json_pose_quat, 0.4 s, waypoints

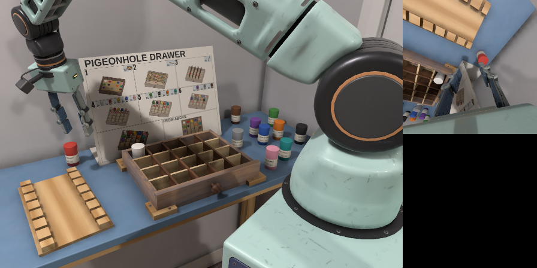R 686 12 136, 9 -22 -97, 90 44 -1, 52. Camera -44 377 489, 57 -69 -44, -76 -65 2
{"arm": {"position": [0.686, 0.012, 0.136], "rotation": [0.097, 0.526, 0.842, -0.068], "gripper": 0.052}}

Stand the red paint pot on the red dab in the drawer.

{"arm": {"position": [0.736, 0.015, 0.109], "rotation": [0.101, 0.523, 0.844, -0.062]}}
